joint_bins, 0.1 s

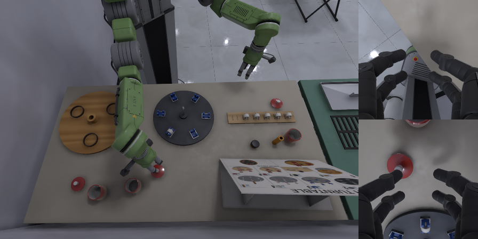R joints 30 0 56 41 139 120 -88, 487 -435 84, 0 0 -100, -96 -28 0, 43, tips 18 -30 147, 18 30 147, -18 29 146, -18 -30 146. L joints 0 -37 81 53 139 120 -114, 431 196 84, 0 0 -100, 29 -96 0, 34, tips 18 25 146, 18 -25 146, -18 -25 147, -18 25 147. Torso joints 778. Base. Camera 694 -415 774, -35 25 -90, 62 78 -3

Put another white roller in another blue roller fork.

128 128 128 128 128 128 128 88 128 128 128 128 128 128 128 128 128 128 128 128 129 128 128 128 128 128 128 69 128 128 128 128 128 128 128 128 128 128 128 128 128 129 134 122
